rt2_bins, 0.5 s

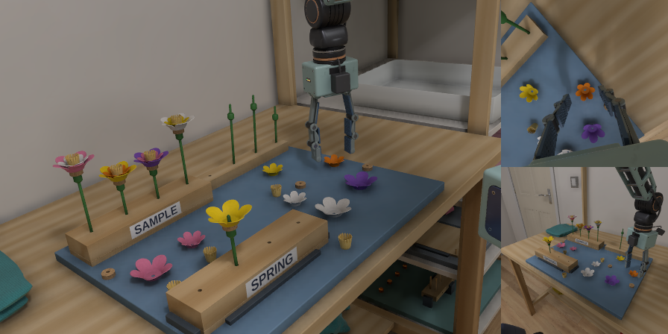R 616 35 61, 0 0 -100, -3 -100 0, 65. Base. Camera -259 545 470, 86 -32 -40, -38 -92 -10

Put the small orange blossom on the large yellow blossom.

0 129 127 121 128 128 128 171 128 128 128
